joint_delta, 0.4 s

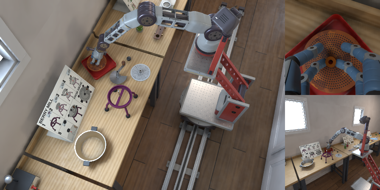R joints -20 67 70 1 17 90, 895 279 66, 40 15 -90, 35 -94 -1, 33, tips 19 -24 147, 18 25 147, -18 12 143, -18 -19 147. Torso joints 596. Base. Camera 156 1130 1703, 17 -39 -91, -94 -35 -2

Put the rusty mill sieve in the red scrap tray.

R514486548662456343499t500500500i500500500m500487494r500512495 B500500500
